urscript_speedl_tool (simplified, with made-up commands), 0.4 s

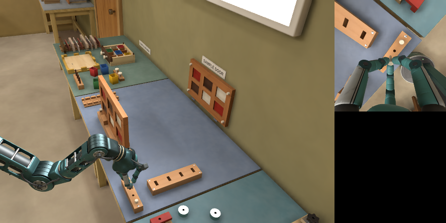R -109 844 725, 16 99 1, -84 14 -52, 8, tips 0 -11 152, 12 7 152, -10 6 152. Base. Camera 939, 2 57 82, 100 -4 0

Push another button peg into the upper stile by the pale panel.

speedl(in_tool([-0.133, -0.010, -0.116, 0.96, 0.47, -0.63]), a=5)
rq_move(215)
set_thumb([0.000, 0.000, 0.000])
set_index([0.000, 0.000, 0.000])
set_middle([0.000, 0.001, 0.003])
set_base([0.000, 0.000, 0.000])
